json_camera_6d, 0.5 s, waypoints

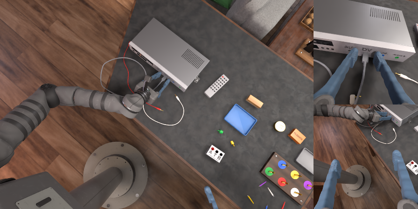R 93 291 571, -41 -51 76, 89 -42 19, 124. L 28 -124 937, 54 -53 66, 76 64 -11, 38. Camera 947, 1 -18 -98
{"right": {"position": [0.093, 0.291, 0.571], "rotation": [-0.220, -0.753, -0.620, 0.887, -0.419, 0.194], "gripper": 0.124}, "left": {"position": [0.028, -0.124, 0.937], "rotation": [0.362, -0.560, -0.745, 0.762, 0.639, -0.109], "gripper": 0.038}}

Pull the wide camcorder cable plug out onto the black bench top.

{"right": {"position": [0.093, 0.291, 0.571], "rotation": [-0.220, -0.753, -0.620, 0.887, -0.419, 0.194], "gripper": 0.124}, "left": {"position": [0.032, -0.126, 0.948], "rotation": [0.358, -0.561, -0.746, 0.764, 0.636, -0.112], "gripper": 0.038}}
